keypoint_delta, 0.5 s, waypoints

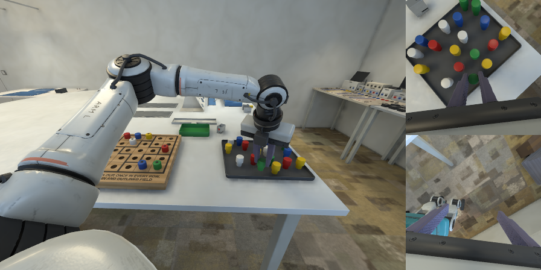R 422 101 -146, 0 100 0, 71 0 -70, 128. L 203 314 412, 21 94 27, 80 0 -60, 26. Base. Head 45 28. Camera 375, 0 46 89, 100 0 0

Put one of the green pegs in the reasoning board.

R500500500 L417447543488499514498499497
